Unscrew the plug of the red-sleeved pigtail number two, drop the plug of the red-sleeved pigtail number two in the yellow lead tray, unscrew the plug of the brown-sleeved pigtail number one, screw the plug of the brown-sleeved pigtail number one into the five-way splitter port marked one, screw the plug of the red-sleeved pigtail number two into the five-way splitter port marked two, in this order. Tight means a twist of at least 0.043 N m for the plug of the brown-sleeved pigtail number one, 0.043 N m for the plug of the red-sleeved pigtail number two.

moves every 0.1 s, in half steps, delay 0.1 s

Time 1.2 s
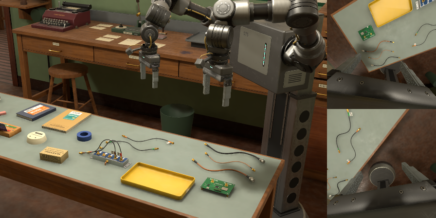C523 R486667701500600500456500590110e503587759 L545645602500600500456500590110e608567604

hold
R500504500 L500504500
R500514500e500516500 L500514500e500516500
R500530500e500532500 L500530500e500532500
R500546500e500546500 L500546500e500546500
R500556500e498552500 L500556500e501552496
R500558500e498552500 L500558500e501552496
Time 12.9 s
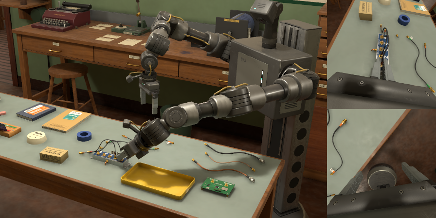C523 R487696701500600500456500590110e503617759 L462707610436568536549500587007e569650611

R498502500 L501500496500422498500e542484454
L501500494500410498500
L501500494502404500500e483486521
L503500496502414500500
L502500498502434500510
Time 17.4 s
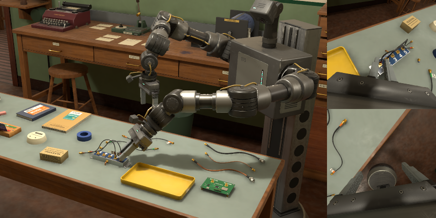C523 R486696701500600500456500590110e502617759 L462707610428568486480500598015e572649607

L501500504500596500500
L501498504500594502500
L501498506500582502500
L501498504502566500485
L501498504502542500500
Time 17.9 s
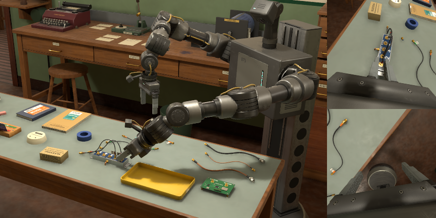C523 R486696700500600500456500590110e503617759 L462707610435568533545500589015e570650609

L501496504
L500498500500494500500
L500500498500470500500
L500500498500448500500e564480417
L501498496500430500500
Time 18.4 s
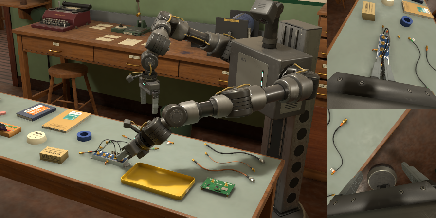C523 R487696701500600500456500590110e503617759 L462707610435568534546500589007e566652615

L501498494500418500500
L501498494502408498500
L503498496502406500500e474496525
L502498498502422500500
L502498500502442500510
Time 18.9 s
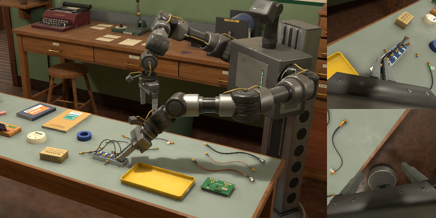C523 R486696701500600500456500590110e503617759 L462707609430568477470501596007e570650609

L502498502504470501508
L502498502502494500500
L502498500502518500500
L500498502502542500500
L499500504502570500500e545498450
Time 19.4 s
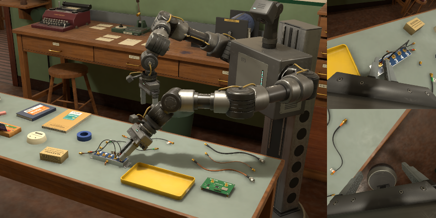C523 R486696701500600500456500590110e503617759 L462706609432568474465500594015e568651612

L499500504500590500500
L501500504500596500500
L501500506500592500500
L501500506502578502500
L501498504502564502485e439512575
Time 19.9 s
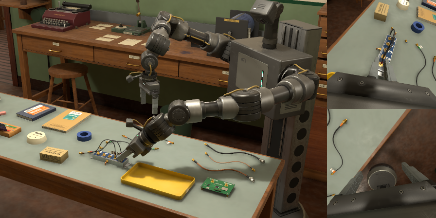C523 R487696700500600500456500590110e503617759 L462707610432569525535500594015e572651607

L503496505502542500500
L504494503500520500500
L502500500500494500500
L500500498500470500500
L498500498500448500500
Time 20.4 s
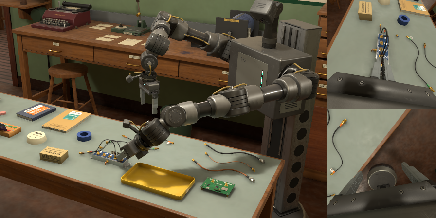C523 R486696701500600500456500590110e502617759 L462707610438568539553500585007e564653617

L499500496500430498500e560490427
L501500496500420498500
L501500494502408500500
L503498496502406500500
L502498498504420501500
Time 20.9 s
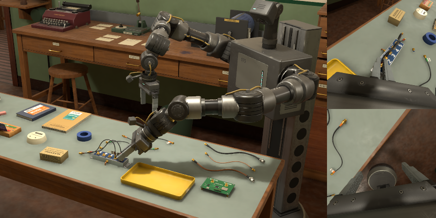C523 R486696701500600500456500590110e503617759 L462707609428568487483501598007e573651607

L502498500504444501510e460494545
L502498502502470500508
L502498502502494500500
L500502500500518500500
L498502500500542500500
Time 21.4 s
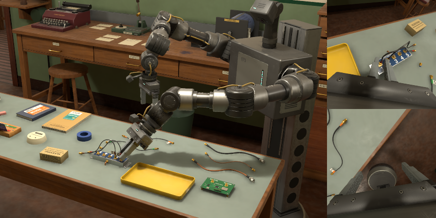C523 R487696701500600500456500590110e503617759 L462706609433568470460500591015e568650613

L499500504500570500500
L501498506502590500500
L501498504502596500500
L501500504500592500500
L501500506500580500500
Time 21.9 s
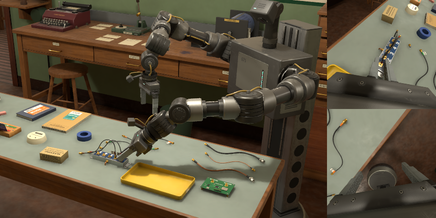C523 R487696700500600500456500590110e502617759 L462707610429568516521500598015e574651605

L501500506502564502485e434512580
L501494504502542502500
hold
L500500500500492500500
L500500500500470500500
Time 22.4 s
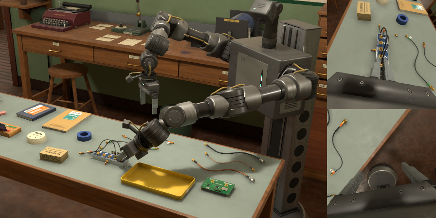C523 R486696701500600500456500590110e502617759 L462707611440568542557500582007e563654619

L500500498498448498500
L501498496500432498500e565494422
L501498496502422498500
L501498494502412500500
L503498496502406500500e479496520
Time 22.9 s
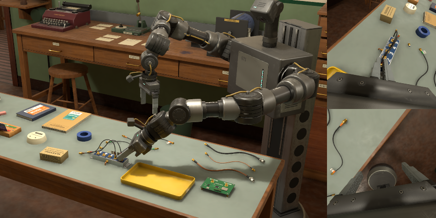C523 R486696701500600500456500590110e502617759 L462707609427568500501501600007e574653605

L503496496502420500500
L502496500502440500500
R502498500 L502496502502466500500
L502496502502486502500
hold
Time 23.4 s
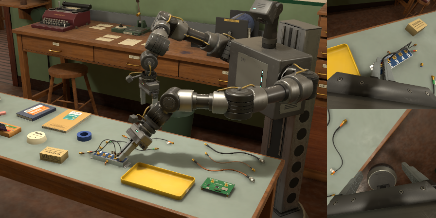C523 R486696700500600500456500590110e502617759 L462707608434568469458501591007e568652612

hold
L504496503
hold
hold
hold
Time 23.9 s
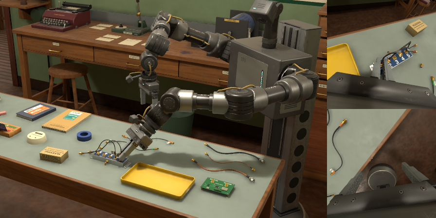C523 R486697701500600500456500590110e502617759 L462707608433568469458500591007e568652612

L502498500500500500500
hold
hold
hold
hold
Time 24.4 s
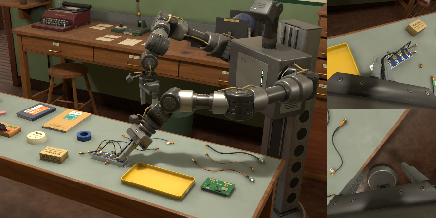C523 R486696701500600500456500590110e502617759 L462707609433568469458500591007e568652612

L502498502500500500510
L502498502500504500508
L501496504500518500500
L501498504502538500500
L500500502500566498500
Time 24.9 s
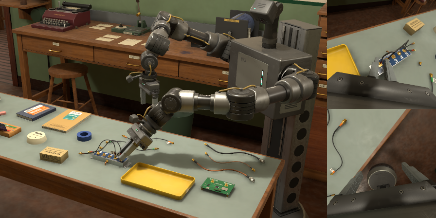C523 R486696701500600500456500590110e502617759 L462706609431568474465500594015e569652611

L499502504500588500500
L501500504500596500500
L503502507502592500500
L501500504502580500500e449492557
L499500504502566502500
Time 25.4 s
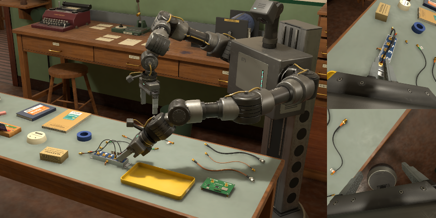C523 R487696700500600500456500590110e502617759 L462707610431569524533500594015e573653606

L502494502500546502485
hold
L502498500500496500500
L500502500502472500500
L500502498500452498500e562492417
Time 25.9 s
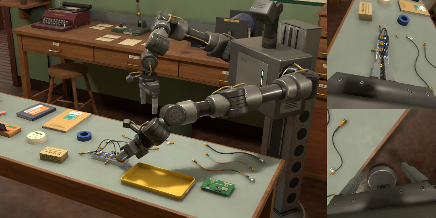C523 R487696701500600500456500590110e502617759 L462706610436568537550500587007e565653616

L501502496500436498500
L501500496500424498500
L501500496502412500500e517508479
L501500496502406500500
L503500496504416501500
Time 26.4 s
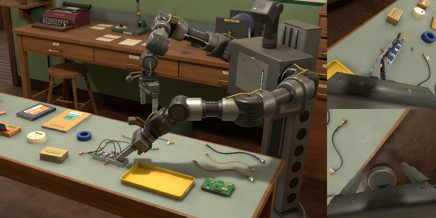C523 R486696701500600500456500590110e502617759 L462706609427568495494501600007e574654605

L502500498504436501510
L502500500502464500508
L502500502502488500500
L502498502502514500500
L500500502502536500500
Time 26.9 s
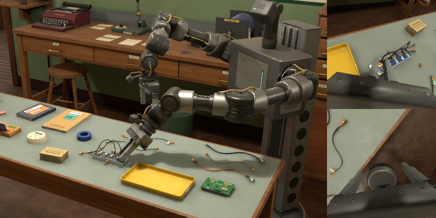C523 R486696701500600500456500590110e503617759 L462706609433568471461500592015e569654611

L500500502500566500500
L499502506500588500500e535498460
L501500504500594500500
L501498506502588500500
L501500506502578500500
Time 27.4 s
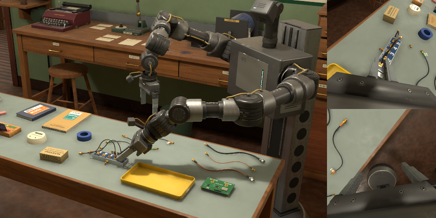C523 R487696700500600500456500590110e502617759 L462707610430569518524500597015e573653606

L501500506502566500500e435494585
L501496504502550502485
L504492503500528502500
L502496502500504500500
L500502498500480500500e535486450
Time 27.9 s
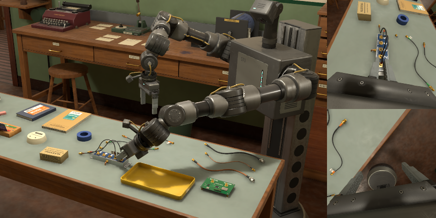C523 R486696701500600500456500590110e502617759 L462706611439568541557500582008e562654620

L500502498500460500500
L500502498500442498500
L501500496500430498500
L501500496502420498500
L501500496502410500500
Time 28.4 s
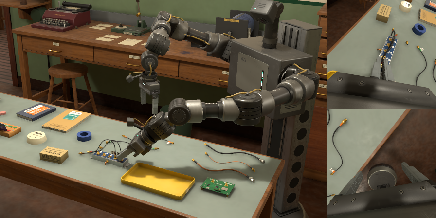C523 R487696701500600500456500590110e502617759 L462706610428568512517501598007e573654606

L503500496504410501500e474504527
L502500498502424500500
L502498500502450500510
L502500502502476500508
L502500502504502501500
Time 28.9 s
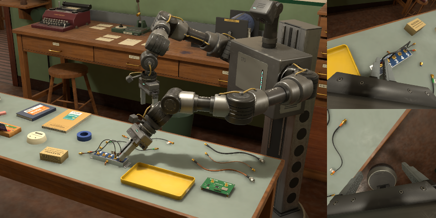C523 R486696701500600500456500590110e502617759 L462706609434568469458501591016e568655612

L500500500502526500500
L500500502502550500500
L499500504500576500500
L501500506500592500500e527494471
L501500504500592500500
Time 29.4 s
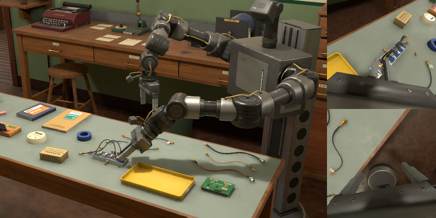C523 R486696701500600500456500590110e502617759 L462707610427569496494500600015e573656606

L501500506502584500500
L501500506502570500500
L501500504502556502500e429500594
L502494502500540502485
L502492502
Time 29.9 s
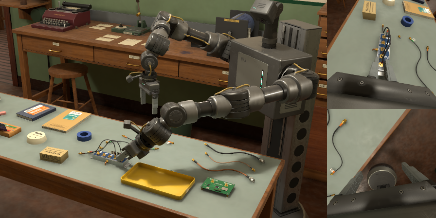C523 R486696701500600500456500590110e502617759 L462707610437568538552500585015e565653616

L502498502500496500500e506496493
L500502500502476500500e537488442
L500504498500460498500
L500502498500446498500
L501500496500436498500
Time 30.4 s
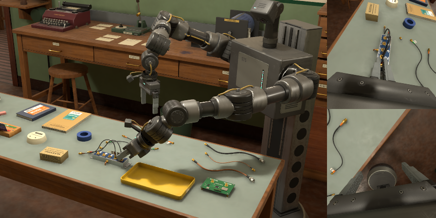C523 R487696701500600500456500590110e502617759 L462706610433568529540500592007e567654614

L501500496502426500500
L501500496502414500500e505514495
L503500496502408500500
L502498498502422500500
L502498500504448501500
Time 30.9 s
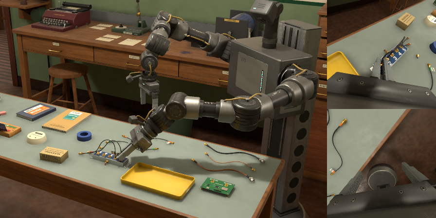C523 R486696701500600500456500590110e502617759 L462706609429568480474501596007e572658607

L502498502504474501500
hold
hold
L502498502
hold
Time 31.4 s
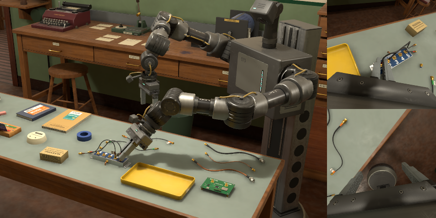C523 R486696700500600500456500590110e502617759 L462706608434568469458500591007e568659612

L502498502500498500500
hold
L502498502500500500500
hold
hold
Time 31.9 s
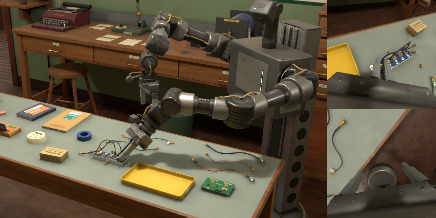C523 R486696701500600500456500590110e502617759 L462706608434568469457500590007e568659612

L502498502500500500510
L502498502500504500508
L501498504502520500500
L501500504502540500500
L502502500500566498500
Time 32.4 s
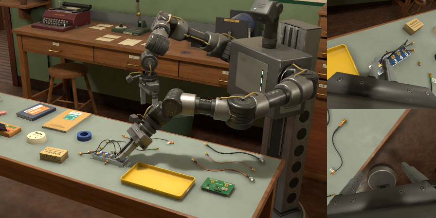C523 R486696701500600500456500590110e502617759 L462706609431568475465500594015e569659611

L502502502500586500500
L501498504500588500500
L501498504500580500500
L501500506500572500500e454464552
L501500504502558500500
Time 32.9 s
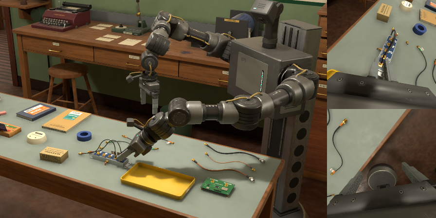C523 R486696701500600500456500590110e502617759 L462707610432569525535500594015e570655609

L500498500502544502500
L502494502502534502485
L502494502500520500500
L502498500500504500500e500500498
L500500500500482500500e531484449
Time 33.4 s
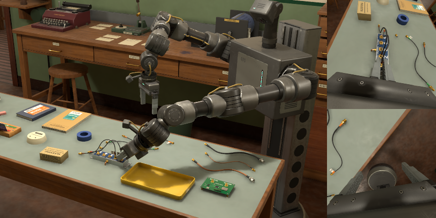C523 R486697701500600500456500590110e502617759 L462707611440568542556500583007e561655623

L500500498500466500500
L500500498498450498500e571502406
L501498496500438498500
R498502500 L501498496502428500500
L501498496502416500500
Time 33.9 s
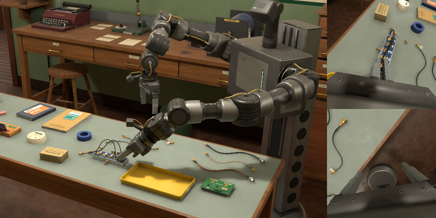C523 R487696701500600500456500590110e502617759 L462707610428568511516501599007e574656605

L501496496502408500500
L502496498502418500500e465502540
L502496500502440502510
L502496502502468502508
L502496502502492500500
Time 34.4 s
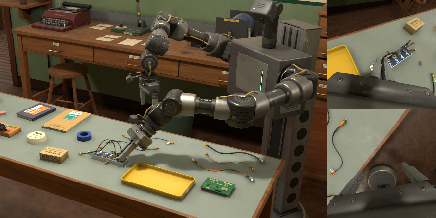C523 R486697700500600500456500590110e502617759 L462707609433568469458501591010e568658611

L502496502502518500500
L500500502502540500500
L500504502502566498500e538498457
L499502506500588498500
L501498506500590500500
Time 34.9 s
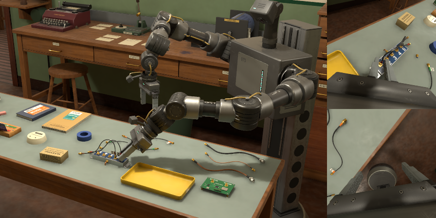C523 R487696701500600500456500590110e502617759 L462707609428569491488500599015e573658607

L501498506500584502500
L501500506502574500500
L501502504502560500500e437478579
L502498502502546502485
L504494503500532502500
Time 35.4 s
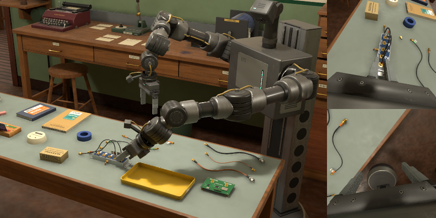C523 R486696701500600500456500590110e502617759 L462707610437568538551500586015e564654618

hold
L500496500500494500500e509492486
R502498500 L500498500500474500500e539488441
L500498500500458500500
L500496498500444498500
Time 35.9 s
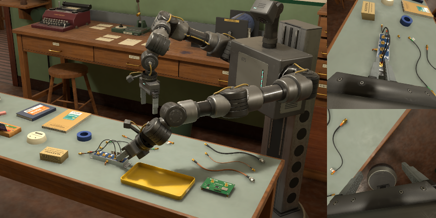C523 R487696701500600500456500590110e502617759 L462707610435568535547500588012e564654618

L501496496502434498500
L501496496502424500500e534526462
L501496496502410502500
L503496496502410502500
L502496498504426503500e466496538
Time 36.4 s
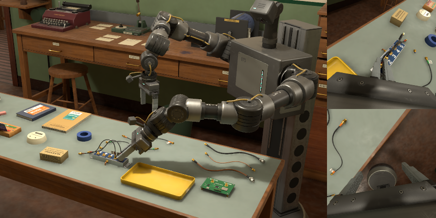C523 R486696701500600500456500590110e502617759 L462707609429568483479501598007e572659607

L502496500504452503510
R502498500 L502496502502476500508
L502496502502500500500
L502496502502524500500
L500500502502550500500
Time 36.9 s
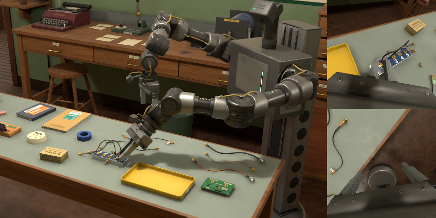C523 R486696701500600500456500590110e503617759 L462706609433568471461500592015e568658612

L500502502500578500500
L501500504500590500500
L501498504500586500500
L501498506502576500500
L501500506502566500500
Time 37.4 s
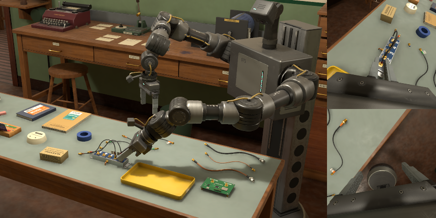C523 R487696700500600500456500590110e503617759 L462707610430569520528500596015e572656607

L503502505502552500500e436476581
L500498502502540502500
L502494500500528502485
hold
L502500500500496500500e516490473
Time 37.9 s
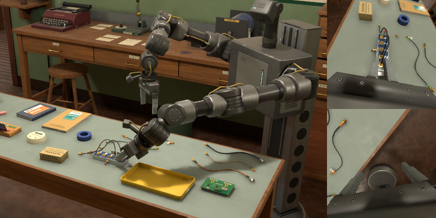C523 R486696701500600500456500590110e502617759 L462706610439568541556500583013e560655623

L500504500500476500500e545486434
L500504500500460498500
L500502498500444498500e568516410
L501502496500434498500
L501500496502424500500
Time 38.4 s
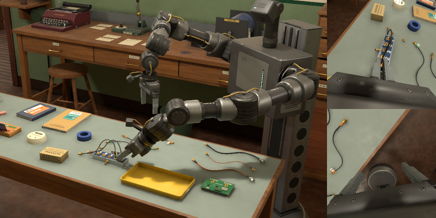C523 R487696701500600500456500590110e502617759 L462706610429568516523501597007e573656606

L501500496502412500500e500510500
L501500496502410500500
L502500498502426500500
L502500500504450501500
L502500502504476501500
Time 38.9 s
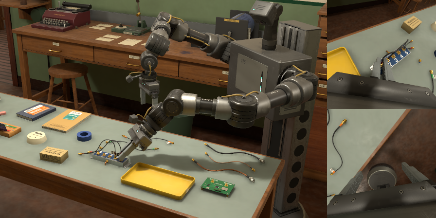C523 R486696701500600500456500590110e503618759 L462706609433568471461501592007e569657611

hold
L502500502502498500500
hold
hold
hold
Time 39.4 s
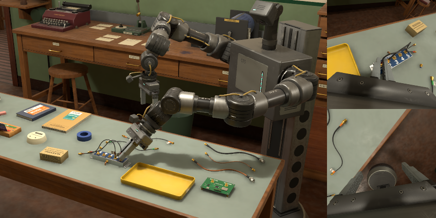C523 R486696701500600500456500590110e503618759 L462706609433568469457500590007e568657612

hold
hold
hold
L502500502500500500510
L502500502500504500508
